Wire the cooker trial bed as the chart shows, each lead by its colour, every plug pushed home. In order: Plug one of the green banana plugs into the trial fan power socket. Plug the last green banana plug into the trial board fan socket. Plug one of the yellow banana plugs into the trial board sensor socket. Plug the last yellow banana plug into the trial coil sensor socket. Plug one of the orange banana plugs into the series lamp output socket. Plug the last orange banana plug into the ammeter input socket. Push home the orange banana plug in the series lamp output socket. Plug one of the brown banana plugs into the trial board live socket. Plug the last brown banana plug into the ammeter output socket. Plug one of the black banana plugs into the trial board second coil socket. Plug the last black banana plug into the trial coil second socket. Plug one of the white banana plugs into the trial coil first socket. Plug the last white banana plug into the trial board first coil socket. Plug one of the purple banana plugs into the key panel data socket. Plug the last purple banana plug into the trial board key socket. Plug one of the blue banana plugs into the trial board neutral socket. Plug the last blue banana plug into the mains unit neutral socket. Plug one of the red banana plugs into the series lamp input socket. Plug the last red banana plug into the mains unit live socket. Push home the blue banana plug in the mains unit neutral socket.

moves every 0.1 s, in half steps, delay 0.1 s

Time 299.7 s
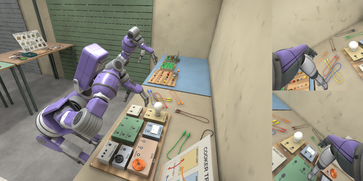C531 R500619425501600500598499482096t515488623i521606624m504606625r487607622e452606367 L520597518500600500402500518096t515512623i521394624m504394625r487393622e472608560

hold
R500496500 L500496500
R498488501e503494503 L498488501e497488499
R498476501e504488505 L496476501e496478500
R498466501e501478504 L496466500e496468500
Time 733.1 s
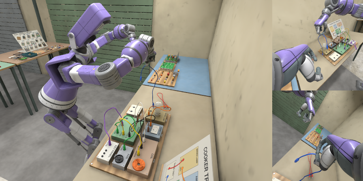C531 R516589485505599511532488594000t519540607i521552608m507545563r490543556e468569399 L493596537475593472424500565014t517473606i517433608m506456574r490460566e436575614

R415440488500490502500e470472476 L507574421498508500500e549508479
R415442494502492502500e473476479 L507572419498510498500e551508473
R420446499502492502500e478480484 L507570419500510498500
R429452501500494502500e484480491 L507572419500508500500
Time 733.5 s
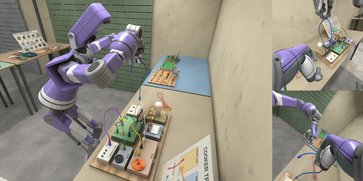C531 R498576483503599513525487596000t518540607i519552608m507546563r490543556e462564394 L495612519473593473429500570014t517473606i517433608m506456574r490460566e447577607

R437458501500494502500e487480495 L507568417500508500500
R446464504e487478497 L505564419500508498500
R454470504500496502500t501509494i502492495 L504556425500508498500
R464478502500496502500t501506496i501495497 L503546440500506500500
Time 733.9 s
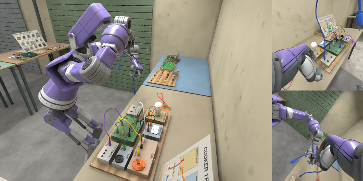C531 R486568483503599513522487597000t518540607i519552608m507546563r490543556e460561393 L495625504472593475433500575014t517473606i517433608m506456574r490460566e457580599

R472482502t500506497 L504538450498506500500
R480486502m500499501 L502528463
R488492503r500500501 L500514480500502498500
R496498501500498500500 L501504494
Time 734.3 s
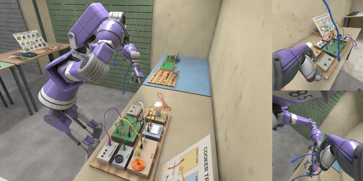C531 R479564484502599513521487597000t518540607i519553608m507545563r490543556e459558393 L496634492471593476437500577014t517473606i517433608m506456574r490460566e465584591

hold
hold
hold
hold
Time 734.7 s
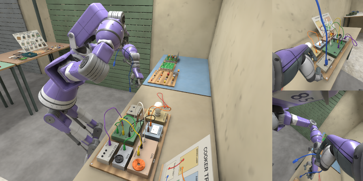C531 R479564484502599513520487597000t518540607i519553608m507545563r490543557e459558393 L496634492471593476437500578014t517473606i517433608m506456574r490460566e465584591

hold
hold
hold
hold
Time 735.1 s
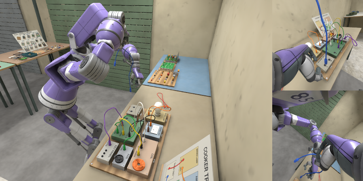C531 R479564484502599513520487597000t518540607i519553608m507545563r490543557e459558393 L496634492471593476437500578014t517473606i517433608m506456574r490460566e465584591

hold
hold
hold
hold
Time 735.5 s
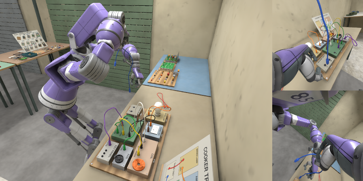C531 R479564484502599513520487597000t518540607i519553608m507545563r490543557e459558393 L496634492471593476437500578014t517473606i517433608m506456574r490460566e465584591

hold
hold
hold
hold
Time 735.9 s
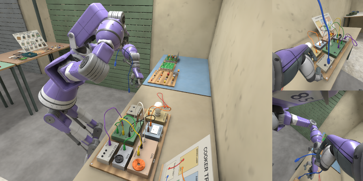C531 R479564484502599513520487597000t518540607i519553608m507545563r490543557e459558393 L496634492471593476437500578014t517473606i517433608m506456574r490460566e465584591

hold
hold
hold
hold
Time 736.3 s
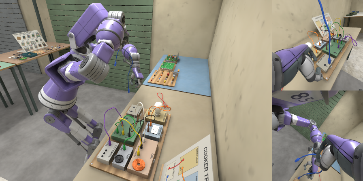C531 R479564484502599513520487597000t518540607i519553608m507545563r490543557e459558393 L496634492471593476437500578014t517473606i517433608m506456574r490460566e465584591

hold
hold
hold
hold
hold
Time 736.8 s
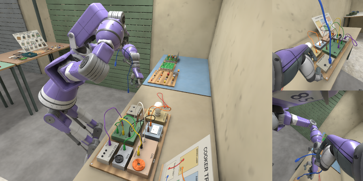C531 R479564484502599513520487597000t518540607i519553608m507545563r490543557e459558393 L496634492471593476437500578014t517473606i517433608m506456574r490460566e465584591

hold
L488502484
L476502466
R500500500 L471502461498500498500
L470502466
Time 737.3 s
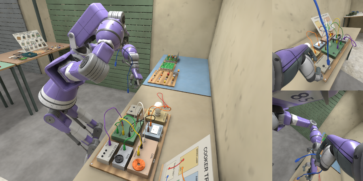C531 R479564484502599513520487597000t518540607i519553608m507545563r490543557e459558393 L493634488471593476437500578014t517473606i517433608m506456574r490460566e467584589

L472502473e511490483
L477500480
L485500489
hold
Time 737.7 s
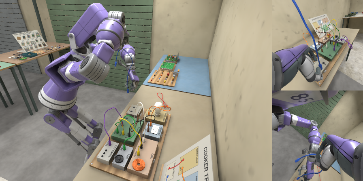C531 R479564484502599513520487597000t518540607i519553608m507545563r490543557e459559393 L488635482472593475437501578014t517473606i517433608m506456574r490460566e469582586

hold
hold
hold
hold
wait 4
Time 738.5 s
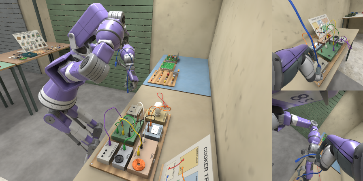C531 R479564484502599513520487597000t518540607i519553608m507545563r490543557e459559393 L487634482472593475437502578014t517473606i517433608m506456574r490460566e469582586

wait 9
L495502497t500496500i500504500
L493504495t500495500i500505500
hold
Li500505500
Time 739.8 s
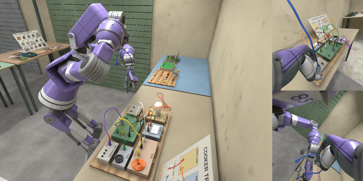C531 R479564484502599513520487597000t518540607i519553608m507545563r490543557e459559393 L486635481472593475437502578010t517471607i518435608m506456574r490460566e469582585

Li500505500
Lt500499500i500505500
Lt500497500i500505500
Lt500496500i500505500
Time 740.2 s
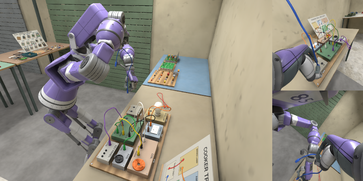C531 R479564484502599513520487597000t518540607i519553608m507545563r490543557e459559393 L486635481472593475437502578004t517468607i518441608m506456574r490460566e469582585

Lt500496500i500505500
Lt500497500i501505500
Lt500497500
Lt500499500i500501500
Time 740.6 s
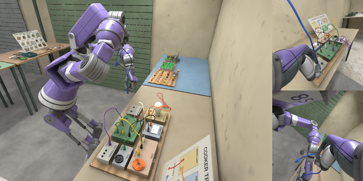C531 R479564484502599513520487597000t518540607i519553608m507545563r490543557e459559393 L486635481472593475437502578000t517464607i519446609m506456574r490460566e469582585

Lt501498498i501504497m500500499r500500499
Lt501495497i501507496m500500497r500500497
Lt501494496i502508495m500500498
Lt500497498i500502497r500500499
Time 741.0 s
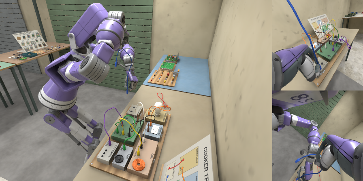C531 R479564484502599513520487597000t518540607i519553608m507545563r490543557e459559393 L486635481472593475437502578000t518464606i519447608m506456573r490460565e469582585

Lt500504499i499493499m500500501r500500501
Lt500509500i498487499m500500502r500500502
Lt500510501i498486500r500500502
Li498491500
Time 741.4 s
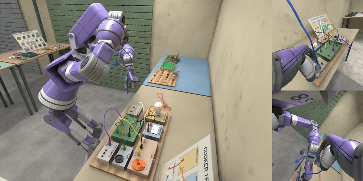C531 R479564484502599513520487597000t518540607i519553608m507545563r490543557e459559393 L486635481472593475437502578003t518467606i519441607m506456573r490460565e469582585

Lt500502500i499497500m500500501
hold
hold
hold
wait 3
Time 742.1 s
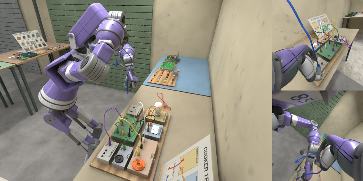C531 R479564484502599513520487597000t518540607i519553608m507545563r490543557e459559393 L486635481472593475437502578014t518473606i518433607m506456574r490460566e469582585

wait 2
L500502498t500495500i500504500
L497504497
Li500504500
Li501504500
Lt500499500i501504500
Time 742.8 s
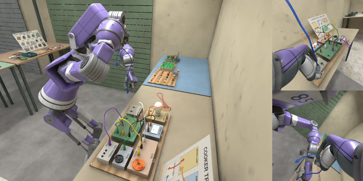C531 R479564484502599513520487597000t518540607i519553608m507545563r490543557e459559393 L486635481472593475437502578007t518468606i518437607m506456574r490460566e469583585

Lt500499500i501505500
Lt500498500i500504500
Lt500497500i500504500
Lt500497500i500505500
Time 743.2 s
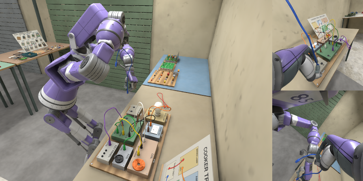C531 R479564484502599513520487597000t518540607i519553608m507545563r490543557e459559393 L486635481472593475437502578002t518466606i519442608m506456574r490460566e469583585

Lt500497500
Lt500501500i500501500
Lt500497498i500503498m500500499r500500499
Lt501493496i502507496m500500497r500500497
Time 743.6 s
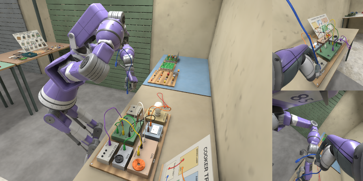C531 R479564484502599513520487597000t518540607i519553608m507545563r490543557e459559393 L486635481472593475437502578000t518465606i519445608m506456574r490460566e469583585

Lt501492496i502508496
Lt501494497i501506497m500500497r500500497
Lm500500497r500500497
Lt501493497i500507496m500500497
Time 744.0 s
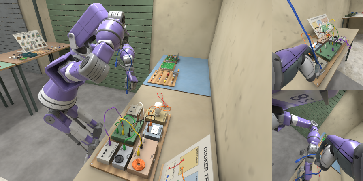C531 R479564484502599513520487597000t518540607i519553608m507545563r490543557e459559393 L486635481472593475437502578000t518463606i520447608m506456571r490460563e469583585

Lm500500497r500500497
hold
Lt501492496m500500497r500499497
Lm500500497
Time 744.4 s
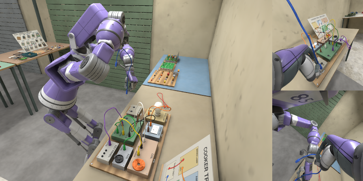C531 R479564484502599513520487597000t518540607i519553608m507545563r490543557e459559393 L486635481472593475437502578000t518463606i519447607m507456568r490460559e469583585

Lt500493497m500500498
Lt500499498i500499498m500500502r500501502
Lt500506500i499490500m500500504r500501506
Lt500510501i498486501m500500504
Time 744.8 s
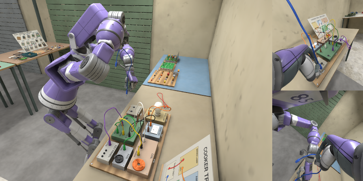C531 R479564484502599513520487597000t518540607i519553608m507545563r490543557e459559393 L486635481472593475437502578000t518463605i519446607m507456566r490460559e469583585

Lm500502505r500500506
Lm500500506
Lt500502500i500498500
hold
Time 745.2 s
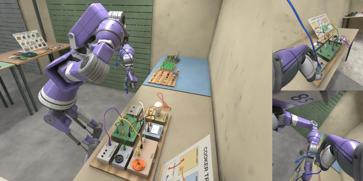C531 R479564484502599513520487597000t518540607i519553608m507545563r490543557e459559393 L486635481472593475437502578012t517472607i517433608m507457573r490460566e469583585

hold
hold
hold
hold
hold
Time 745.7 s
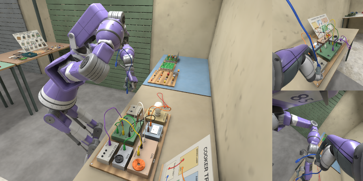C531 R479564484502599513520487597000t518540607i519553608m507545563r490543557e459559393 L486635481472593475437502578014t518473607i517433608m507456575r490460566e469583585

hold
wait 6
Lt500496500i500504500
L500502498t500495500i501505500
Li501505500
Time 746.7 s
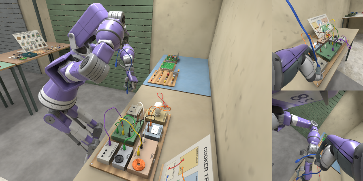C531 R479564484502599513520487597000t518540607i519553608m507545563r490543557e459559393 L486635481472593475437502578013t518472607i517433608m507456575r490460566e469583585

Li501505500
Lt500499500i500505500
Lt500499500i500505500
Lt500498500i500505500
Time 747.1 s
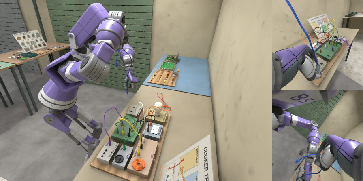C531 R479564484502599513520487597000t518540607i519553608m507545563r490543557e459559393 L486636480472593475437502578005t518468607i518440608m507456575r490460566e469583585

Lt500497500i501505500
Lt500496500i501505500
Lt500500499i500502499
Lt501496497i501505496m500500498r500500498
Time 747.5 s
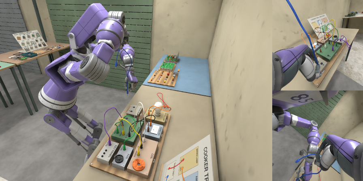C531 R479564484502599513520487597000t518540607i519553608m507545563r490543557e459559393 L486636480472593475437502578001t517466607i519444609m507456575r490460566e469583585

Lt501492494i502508493m500500497r500500497
Lt501490494i502509494m500500497
Lt501489494i502510494m500500497r500500497
Li501511494m500500497r500500497
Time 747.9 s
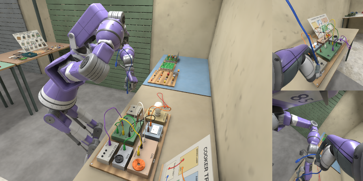C531 R479564484502599513520487597000t518540607i519553608m507545563r490543557e459559393 L486636480472593475437502578001t518466607i520444608m507456572r490460563e469583585

Lm500500497
Lt501491496i496508495m500500497r500499497
Lt501495498i495505496m500500497
Lt501496498i496505496m500500497r500499497
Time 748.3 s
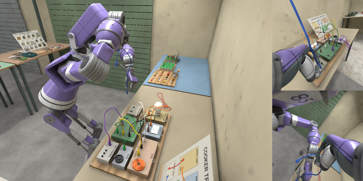C531 R479564484502599513520487597000t518540607i519553608m507545563r490543557e459559393 L486636480472593475437502578000t517465606i524445609m507456568r490460560e469583585

Lt501497499i500505498m500500497
Lr500499498
Lm500499498
R497506488502504500500 Lt501495498i501505497r500499499
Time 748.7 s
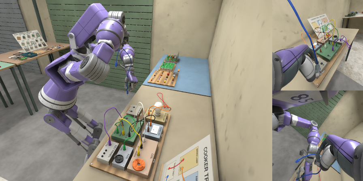C531 R479564484502599513520487597000t518540607i519553608m507545563r490543557e459559393 L486636480472593475437502578000t517464606i519447608m507456564r490458557e469583585

R491518467504508499500
R486530446508510498500 L497490488500502500500t501494498
R483540432510514498500 L497474468502506500500i501506497m500500499
R481546422510516498500e409554428 L499458447502510500500r500499500
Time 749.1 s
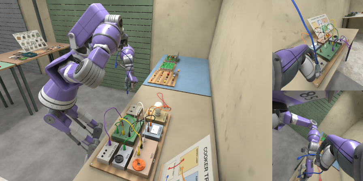C531 R477569476504598517526482595000t518540607i519553608m507545563r490543557e449567383 L485634479471593476438502578000t517464606i519447608m507455563r490457556e471582582

R480550416510518498500e392552435 L498450435500514500500t501494497i501506496
R480552414510518498500 L498448423500516500500t501493497i502507496
R479552412510518498500 L498448413502520500500
R479552410512520497500 L500456406502524500500
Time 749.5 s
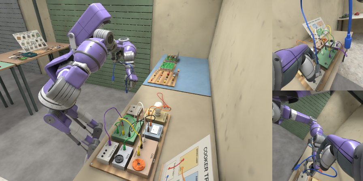C531 R473578460508597523536475590000t518540607i519553608m507545563r490543557e430576372 L485625466470593479445501584000t517464606i519447609m507455563r490457556e476578571

R477552411512520497500 L502470405500526500500t501493496i500507495e522496401
R476554409510520498500 L503490420500526500500
R479552412510518498500e373544519 L502508444500522498500t501492496i499508495e503510458
R480550416510518498500t501507496e389544528 L501528467500514498500i499507495e505530458
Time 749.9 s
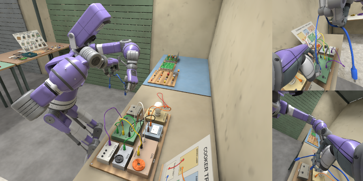C531 R468590441514594530548467581000t518540607i519553608m507545563r490543557e398587370 L485618447466593487462500593000t518464606i521448609m507455563r490456556e481577550

R480546418510518498500t501506496r500500499e405540533 L503544485500506500500t501494497i500506496e502536483
R483540430508516498500e429532532 L502552498
R485536442506512499500e449526527 L500556502t501494497
R490528455504510499500t501507496 L500554502i500506496
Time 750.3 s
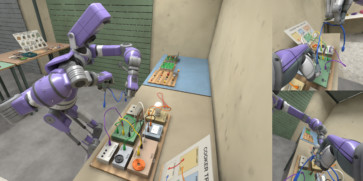C531 R463601423521591536558459570000t518540607i519553608m507545563r490543556e374597378 L485628443465593489469500595000t517464606i520447609m507455562r490456556e481584545

R492522465504508499500t501506496 L500554500
R495514478 L500556502
Rr500500501 L500552500
L500554500t501493497
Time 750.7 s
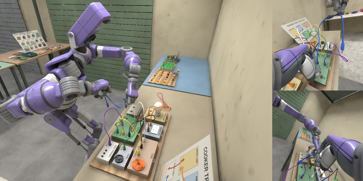C531 R462605417523590537561456567000t518540607i519553608m507545563r490543556e370599380 L485639443465593488469500595000t517464607i519447609m507455562r490456556e481590544

R500498500 L500556500
L502550500i502507496
L500542500e499518496
L500528500
